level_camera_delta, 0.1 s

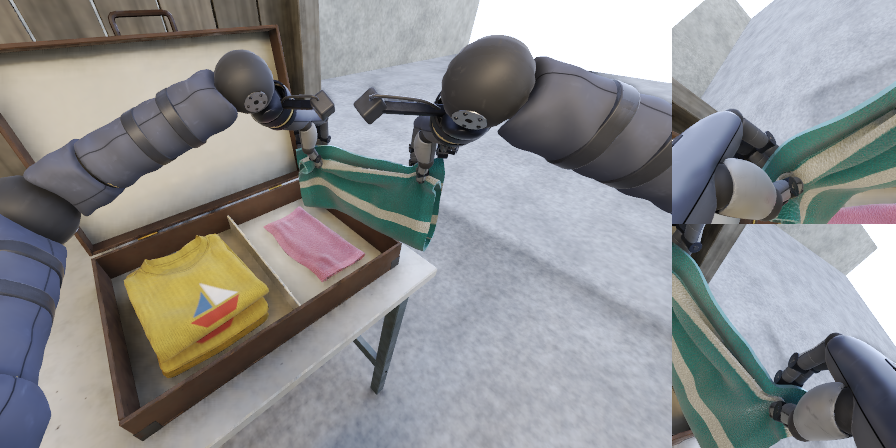R 141 236 409, 8 98 19, 8 -20 98, 1, tips 15 43 124, 24 59 125, 9 60 124, -10 43 56, -22 42 51. L -36 262 510, 11 98 18, -45 21 -87, 2, tips 19 -41 124, 19 -60 126, 2 -56 126, -13 -51 122, -28 -53 110. Base. Head 12 40. Camera 498, 0 64 76, 100 0 0

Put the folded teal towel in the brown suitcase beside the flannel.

R479498518500509500499t506539476i496480491m496484492r500500500l500500500 L491507535500511500498t502462477i501524490m502513493r500500500l500500500 B500500500 E499500
